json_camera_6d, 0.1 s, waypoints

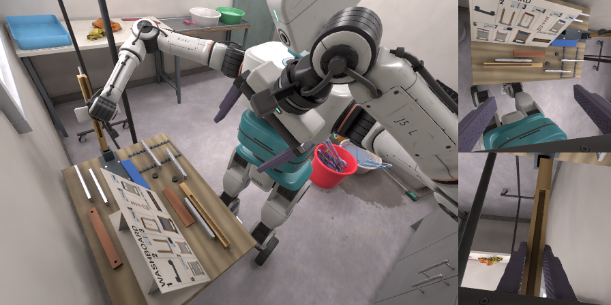R -534 -154 856, -61 -10 79, -77 34 -55, 25. L 27 -23 455, -38 35 85, -65 -76 2, 128. Base. Camera 832, 13 -70 -71
{"right": {"position": [-0.534, -0.154, 0.856], "rotation": [0.213, 0.936, 0.279, -0.766, 0.338, -0.548], "gripper": 0.025}, "left": {"position": [0.027, -0.023, 0.455], "rotation": [-0.655, 0.548, -0.521, -0.652, -0.758, 0.023], "gripper": 0.128}, "base": [0.000, 0.000, 0.000]}

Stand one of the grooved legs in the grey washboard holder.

{"right": {"position": [-0.533, -0.167, 0.876], "rotation": [0.210, 0.966, 0.152, -0.750, 0.258, -0.609], "gripper": 0.000}, "left": {"position": [0.027, -0.023, 0.455], "rotation": [-0.655, 0.547, -0.521, -0.652, -0.758, 0.023], "gripper": 0.128}, "base": [0.000, 0.000, 0.000]}
